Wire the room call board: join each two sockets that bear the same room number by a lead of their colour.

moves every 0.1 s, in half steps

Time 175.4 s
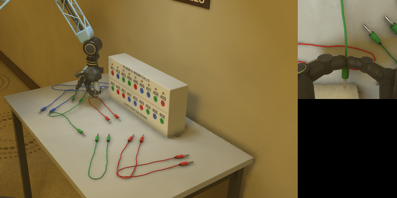C526 R419705686494600504440493580000t500486657i530611668m500508659r470610669e359541683

hold
R508500506
R518500514
R533498525502502498500
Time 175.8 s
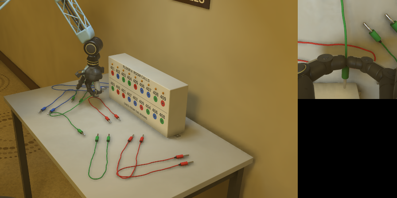C526 R421705687494600504440493580000t500486657i530611668m500508659r470610669e359542684

R543498533e508518508
R545496535e509520510
R540498530500502500500e509522510
R528498522e506516507
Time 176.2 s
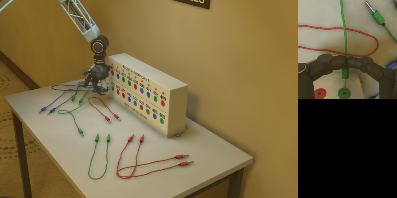C526 R429705693495600505441493580000t500486657i530611668m500508659r470610669e360546686

R520498514
R514498509
R512500506
R507500505
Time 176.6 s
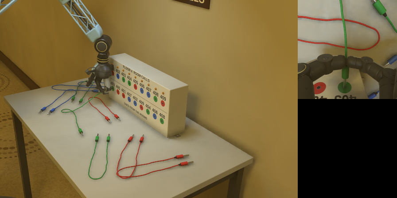C526 R432705696495600505441493581000t500486657i530611668m500508659r470610669e361548687

hold
hold
R500498500501500496500
R500496500505500493500
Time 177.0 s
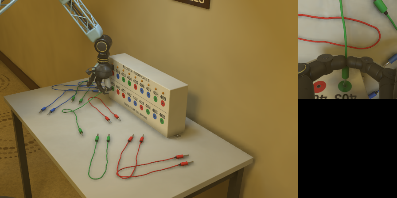C526 R433705696496600505441493581000t500486657i530611668m500508659r470610669e361548687

R502494502508500488500
R504492501511502485500
R505494505511502485500i500504497r500504498
R507494505509500488500
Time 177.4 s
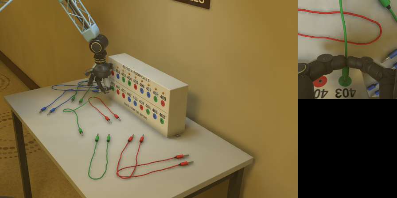C526 R434704697505599512441493581000t500486658i530611668m500508660r470611668e361543683

R510496508508500492500
R515498511505500495500r500506496
R519500512503500497500r500508494
R518500514502500498500r500507494
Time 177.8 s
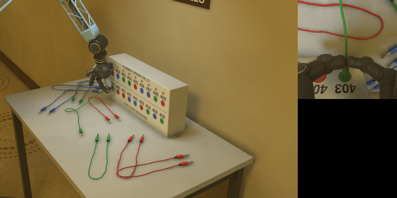C526 R436704698508599515441493581000t500486658i530611668m500508660r470618663e363542680

R520498514503500497500
R522498517503500495500r500505496
R522500515r500507494
R518500514502500498500
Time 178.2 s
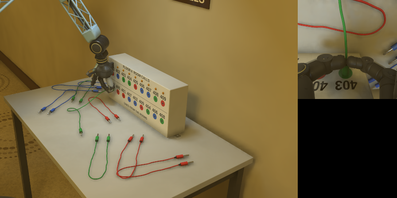C526 R438704700510598516441493581000t500486657i530611668m500508660r470625657e364543680

R518498514t500503498r500503497
R518498514502500498500t500503499r500503497
hold
hold
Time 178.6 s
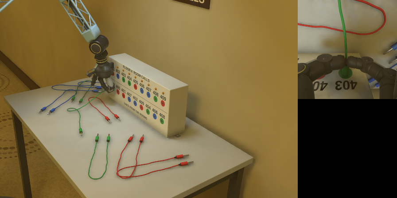C526 R438704700511598516442493581000t500485657i530611668m500508660r470625657e364543680

R520500514
R520500516
R522502517
R523502519
hold
R523502519
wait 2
R510502508
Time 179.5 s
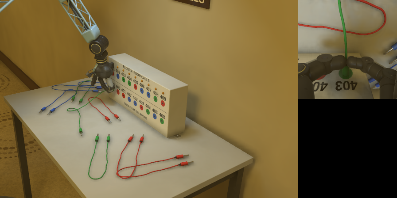C526 R438704700511598516442493581000t500485657i530611668m500508659r470625657e364543680

R498502500
R496504499
R498504498
Rr500503497
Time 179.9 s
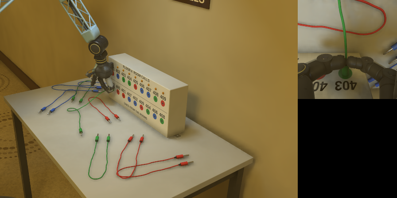C526 R438704700512598517441493581000t500485657i530611668m500508660r470625657e365542680

hold
hold
Rt500498501i500509493m500507501r500500499
Rt500494501m500512501
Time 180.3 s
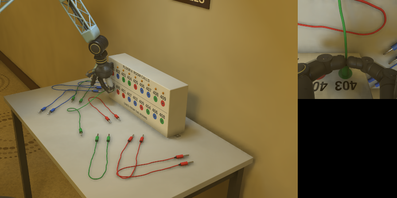C526 R438704700511598517441493581001t500485657i530614666m500510659r470624658e364542680

Rt500490501m500517500r500501499
Rt500489501i500505496m500510500r500502498
Rt500495500i500505496m500503500
Rt500499499i500505496r500504496
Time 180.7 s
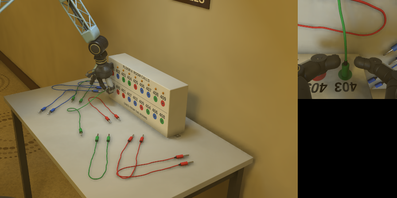C526 R438704700511598516441493581023t500476658i530621660m500522660r470621660e365542680

R498496498i500504496
R495486497t500501500i500503497m500499500
R490472490e489474486
R479456482e481458480
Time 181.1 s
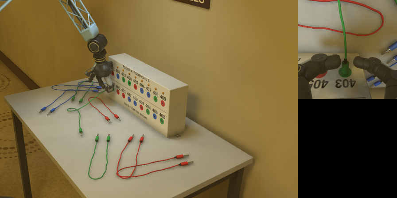C526 R437702699511598516441493581021t500477658i530624657m500521660r470622660e363540679

R466452469500502500500t500501500e475446471
R448458450500504500500
R435472433500510500500
R434478419500518500500
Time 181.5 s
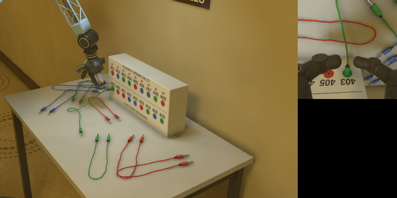C526 R426693688513598516445493583020t500477658i530624657m500521660r470622660e359528671

R443482415500530500500
R461486419500542500500
R484492430500550498500
R503496444500554498500
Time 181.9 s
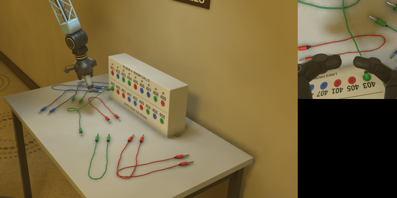C526 R419691674517598513467493594020t500477658i530624657m500521660r470622660e357520662

R516498455499556496500
R524500462499558496500
R526500463497558497500
R528500463497558497500
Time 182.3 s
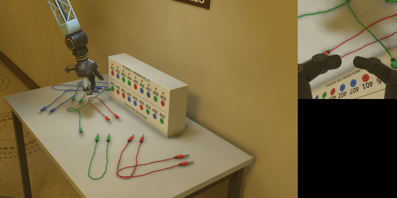C526 R424691665523597505507493600020t500477658i530624657m500521660r470622660e354522668

R529500465497558497500
R528500463497558497500
R531502464497556497500e469556571
R533506466497556495500e475566569
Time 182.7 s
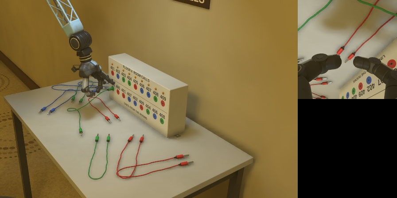C526 R430691657524597493549494587020t500477658i530624657m500521660r470622660e347531682

R538514467497556495500e484578571
R539524473497552497500e493590569
R541534480498544498500e507588556
R538540487498532498500e519580539
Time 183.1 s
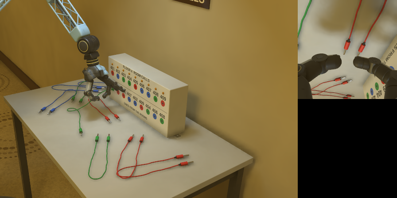C526 R438696652522596483575494566020t500477658i530624657m500521660r470622660e346548694

R532538495498520498500e520558524
R520528499e517538512
R511518502e512520506
Re504506501
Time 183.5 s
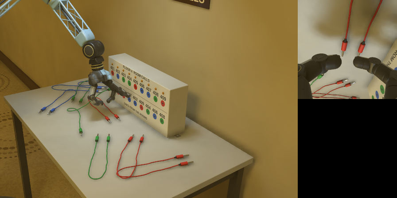C526 R442701652521596481579495561020t500477658i530624657m500521660r470622660e349557698

hold
R500500500500502500500
hold
hold
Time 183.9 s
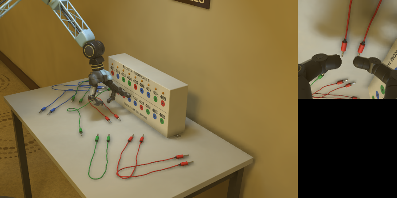C526 R442701652521596481580495560020t500477658i530624657m500521660r470622660e349558698

R500508498
R501518496
R503538495
R505554497
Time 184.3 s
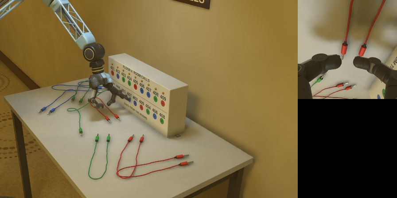C526 R442706651521596481580495560020t500477658i530624657m500521660r470622660e351560699

R505566495
R503566495502500498500e543528490
R501556496
R502542498
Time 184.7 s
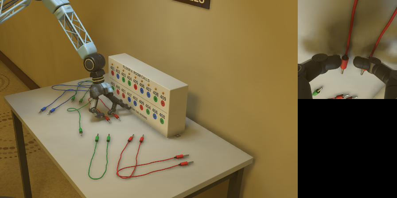C526 R443719650521596481580494560020t500477658i530624657m500521660r470622660e358566698

R500530500
R500518502
R500512500
R500510502t500499502
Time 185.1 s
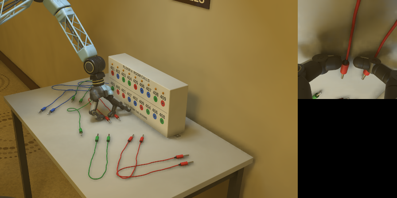C526 R443721650521596481580494560019t500478656i530624657m500521659r470622660e360568698

Rt500498502m500499500r500503497
Rt500500501i500497503m500495498r500501499
Rt500503500i500493506m500491497r500497502
Rt500506499m500488495r500494505
Rt500507499i500493506m500489495r500493505
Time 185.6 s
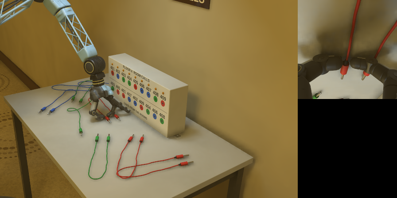C526 R443721650521596482580494560009t500481654i530622659m500513657r470616665e360568698

Rt500507499i500492506m500492496r500495504
Rt500506500m500494499r500496503
R500502500t500506500m500494499r500499501
R498496498i500492506m500493498r500499500
